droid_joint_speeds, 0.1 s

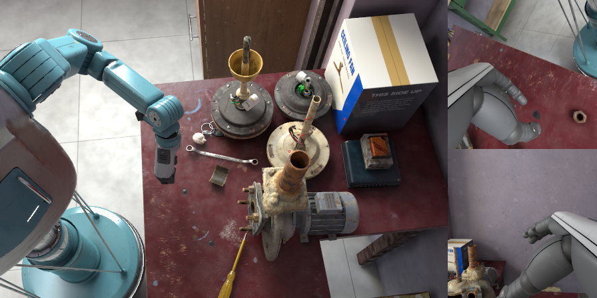R joints 59 46 -26 119 -86 57 -142, 425 -83 556, -12 79 -60, 81 43 40, 96, tips 15 -12 123, 21 106 124, 4 106 125. L joints -34 32 21 123 58 -74 -66, 231 365 94, 3 23 -97, -46 87 19, 20, tips 15 -22 124, 15 -72 125, 6 -44 74. Torso joints 396. Camera 633 92 1256, -26 32 -91, 78 63 0

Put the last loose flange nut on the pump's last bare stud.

[0.00, 0.00, 0.00, 0.00, 0.00, 0.00, 0.00, 0.00, 0.000, 0.000, 0.000, 0.000, 0.000, 0.000, 0.000, 0.000, 0.000, -0.28, -0.30, 0.32, -0.37, 0.62, 0.27, -0.32, 0.79, 0.000, 0.000, 0.000, 0.000, 0.000, 0.000, 0.000, 0.000, 0.000, 0.000]
